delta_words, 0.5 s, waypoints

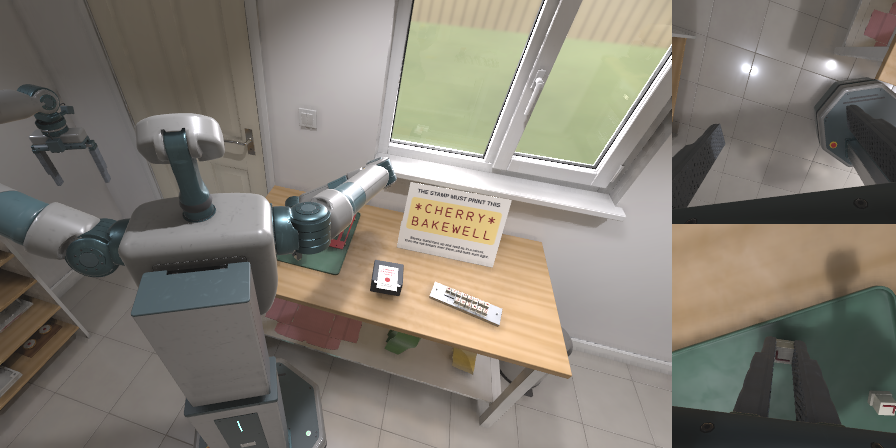R -124 1073 972, 0 100 0, -73 0 68, 18. L -784 655 893, 0 100 0, 98 0 18, 128. Base. Camera 1112, 3 67 74, 100 -4 0

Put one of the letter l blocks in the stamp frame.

R right 86 up 64 near 31 cw 8 close 18 L near 1 B500500500
